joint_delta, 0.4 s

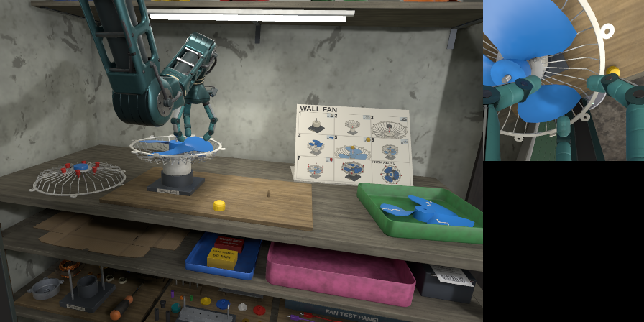R joints -40 16 106 26 -90 145, 374 306 192, 0 1 -100, -14 -99 -1, 63, tips 0 -39 152, 35 20 152, -35 20 152. Torso joints 835. Base. Camera 13 -514 370, 53 81 -27, 84 -54 5

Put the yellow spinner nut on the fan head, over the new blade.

R659463550630358312499t500499500i500500500m500500500 B500500500
